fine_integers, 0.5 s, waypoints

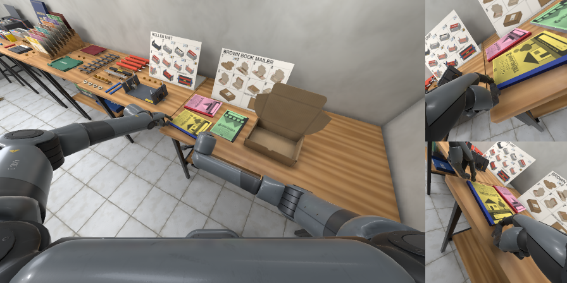R 552 51 7, 4 4 -100, 100 1 4, 0, tips 35 78 95, 29 108 121, 6 40 65, -13 37 60. L 686 279 7, -2 -4 -100, -95 32 0, 0, tips 35 -77 94, 30 -114 119, 6 -40 65, -13 -37 59. Base. Head 0 54. Camera 120 -1 648, 59 0 -81, 0 -100 0
55244,5102,685,-22086,-22302,-834,0,3529,7759,9483,2934,10832,12133,560,3985,6511,-1298,3724,5960,68557,27896,705,18022,-25209,385,0,3529,-7748,9408,3000,-11449,11889,560,-4050,6483,-1301,-3735,5906,0,0,0,-12,9439

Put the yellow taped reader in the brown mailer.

55750,6016,283,-21895,-22316,-703,0,3525,7767,9478,2962,11016,12100,560,3986,6501,-1298,3669,6020,68003,26794,336,17727,-25344,233,0,3532,-7742,9403,2913,-10818,12113,560,-4066,6507,-1277,-3739,5982,5,0,-4,-17,9438
